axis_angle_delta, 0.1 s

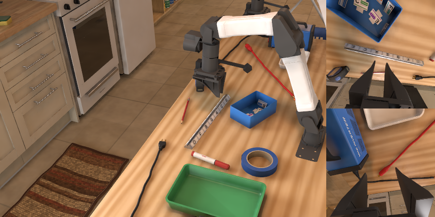R 401 -292 120, 2 0 -100, -4 100 0, 75. L 398 293 113, 5 1 -100, -1 100 1, 28. Camera -17 1398 873, 42 -70 -57, -88 -47 -7

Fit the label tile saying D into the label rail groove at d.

left position: -2.5 -0.7 -0.7; rotation: 0.03 0.49 -0.87 4.3
